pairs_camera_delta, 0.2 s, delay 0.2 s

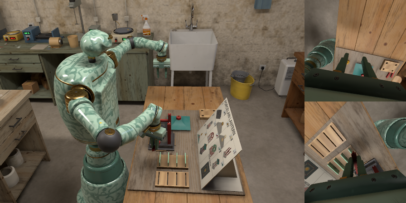R 13 230 1284, 4 85 53, -88 -22 43, 12. L 68 -176 1731, 4 84 54, 100 1 -10, 40. Base. Camera 1839, -4 -85 -53

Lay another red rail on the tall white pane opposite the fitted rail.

R: position x=+8 y=-69 z=+26 rotation rx=+1.5 ry=+24.3 rz=+15.1 grip=-12 | L: position x=+0 y=+0 z=+0
